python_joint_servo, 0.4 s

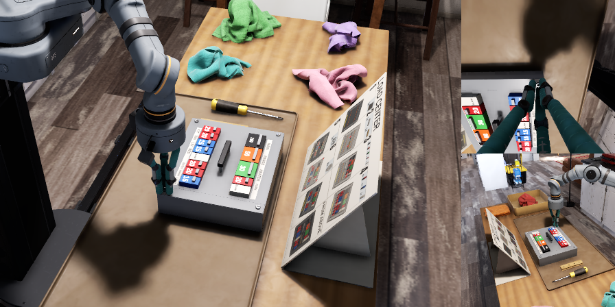R joints -47 94 66 53 -20 72 162, 506 -250 920, 0 0 -100, -75 -66 0, 10. Torso joints 833. Base. Camera 836 -1157 1837, -15 75 -65, 97 22 3
arm.servo_j([-0.822, 1.645, 1.148, 0.923, -0.347, 1.258, 2.820])
arm.gripper.move(0.010)
torso.move(0.833)
base.move(0.000, 0.000, 0.000)

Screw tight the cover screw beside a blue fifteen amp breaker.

arm.servo_j([-0.820, 1.642, 1.147, 0.926, -0.347, 1.256, 2.802])
arm.gripper.move(0.007)
